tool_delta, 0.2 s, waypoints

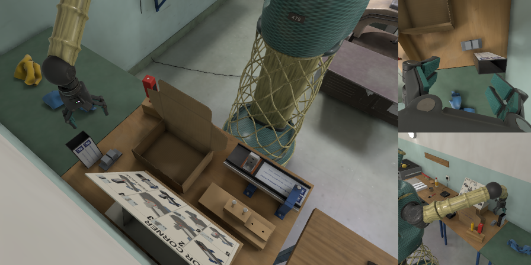R -400 751 545, 1 100 1, -87 2 -49, 104. Base. Camera 988, 0 84 54, 100 0 0

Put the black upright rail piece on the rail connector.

R517548521499500474500 B500500500
